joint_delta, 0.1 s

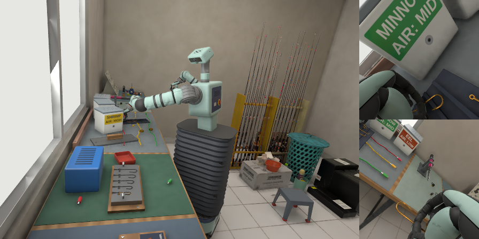R joints 29 70 8 104 111 -101 28, 494 -399 215, 0 -1 -100, 91 42 -1, 0, tips 15 33 90, 16 44 92, 5 38 54. L joints 68 37 -62 77 69 -112 137, 615 198 15, 0 0 -100, -66 -75 0, 0, tips 14 -33 90, 16 -43 91, 6 -36 61. Torso joints 219. Base. Camera -449 1481 569, 39 -88 -29, -89 -44 12

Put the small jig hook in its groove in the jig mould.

R500500500500500500500501t501503499i500497499m500500500 L504504505508511487504501t501497499i501503499m500500497 B500500500
